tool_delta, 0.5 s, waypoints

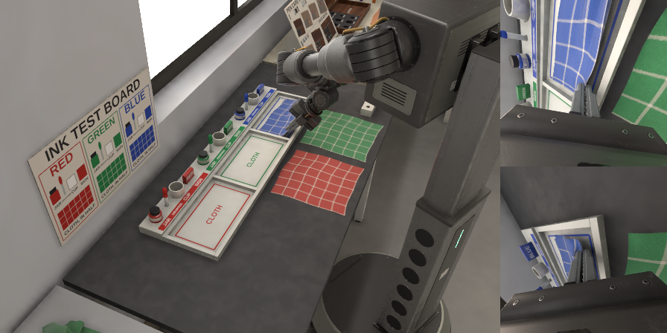R 229 1045 1619, -53 81 25, 74 59 -33, 2. L 151 1044 1448, -54 81 25, 74 59 -33, 2. Base. Camera 1075, 0 65 76, 100 0 0

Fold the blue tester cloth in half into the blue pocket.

R499503500500499500499 L499503500500500500499 B500500499
